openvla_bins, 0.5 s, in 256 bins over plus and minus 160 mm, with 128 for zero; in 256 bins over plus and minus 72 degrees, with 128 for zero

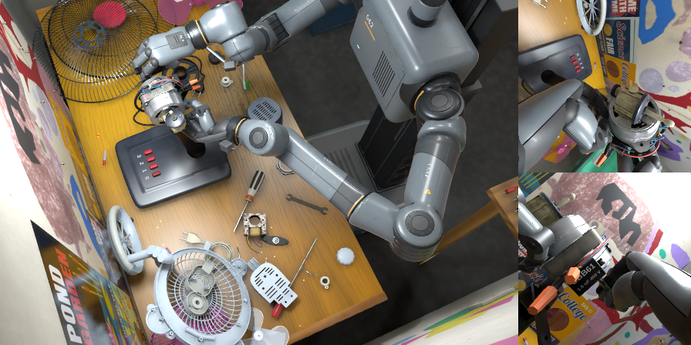R -256 -220 1153, -66 39 64, -63 18 -75, 0, tips 15 44 121, 24 50 124, 6 49 121, -14 43 56. L -174 -150 1148, -70 -71 4, 43 -47 -77, 0, tips 17 -36 107, 24 -53 109, 6 -44 68, -13 -40 60. Base. Camera 1384, 4 -38 -93

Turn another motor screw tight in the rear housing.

128 128 128 128 128 128 0 128 128 128 128 128 128 128 128 128 128 128 128 127 128 128 115 103 139 0 130 121 123 128 133 123 128 127 125 128 127 126 128 128 128
